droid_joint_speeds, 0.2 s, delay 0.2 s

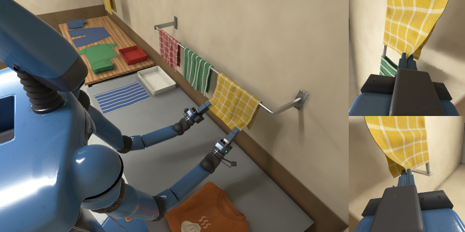R joints -9 15 81 0 31 -91, 699 -114 396, 78 13 61, -60 -10 79, 2. L joints -9 16 80 -1 31 -90, 704 111 394, 79 -13 60, 59 -9 -80, 6. Torso joints 737. Base. Camera 124 -536 1133, 35 63 -70, 87 -49 -1

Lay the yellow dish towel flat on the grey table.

[0.00, -0.01, 0.01, 0.00, 0.00, 0.00, 1.00, 0.00, 0.00, 0.01, 0.00, 0.00, 0.00, 1.00, 0.000, 0.000, 0.000, 0.00]
